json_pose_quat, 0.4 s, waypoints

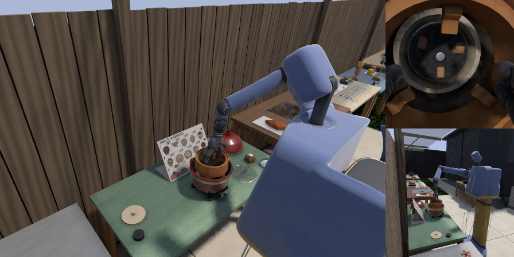R 651 -237 236, 0 18 -98, 2 98 18, 127, tips 0 -75 181, 15 74 181, -15 74 181. Base. Camera -162 720 1211, 62 -59 -51, -68 -74 3
{"arm": {"position": [0.651, -0.237, 0.236], "rotation": [0.002, -0.010, -0.996, -0.092], "gripper": 0.127, "thumb": [0.000, -0.075, 0.181], "index": [0.015, 0.074, 0.181], "middle": [-0.015, 0.074, 0.181]}, "base": [0.000, 0.000, 0.000]}

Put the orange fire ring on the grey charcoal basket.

{"arm": {"position": [0.650, -0.237, 0.208], "rotation": [0.002, -0.013, -0.995, -0.094], "gripper": 0.152, "thumb": [0.000, -0.117, 0.159], "index": [0.015, 0.129, 0.152], "middle": [-0.015, 0.130, 0.151]}, "base": [0.000, -0.001, 0.000]}
